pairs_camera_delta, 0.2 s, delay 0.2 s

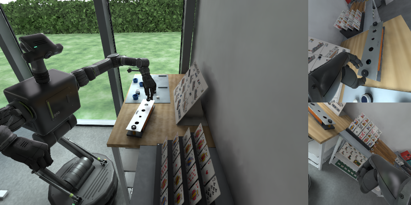R -387 222 567, 2 83 55, 100 -2 -1, 0, tips 21 44 80, 17 48 125, 6 43 74, -10 40 66, -22 39 59. L -42 -47 1087, 3 83 55, -42 -49 76, 35, tips 15 -22 124, 24 -71 125, 6 -71 125, -10 -40 66, -22 -40 59. Base. Camera 654, -3 -83 -55

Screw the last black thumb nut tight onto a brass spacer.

R: position x=+0 y=+0 z=+0 thumb thumb_x=+0 thumb_y=+0 thumb_z=+0 index index_x=+0 index_y=+0 index_z=+0 middle middle_x=+0 middle_y=+0 middle_z=+0 ring ring_x=+0 ring_y=+0 ring_z=+0 little little_x=+0 little_y=+0 little_z=+0 | L: position x=+1 y=+21 z=+12 rotation rx=-0.1 ry=+8.6 rz=+5.9 grip=-1 thumb thumb_x=+0 thumb_y=+0 thumb_z=+0 index index_x=+0 index_y=+0 index_z=+0 middle middle_x=+0 middle_y=+1 middle_z=+0 ring ring_x=+0 ring_y=+0 ring_z=-1 little little_x=+0 little_y=+0 little_z=+0 | base forward=+0 left=+0 turn_left=+0.0
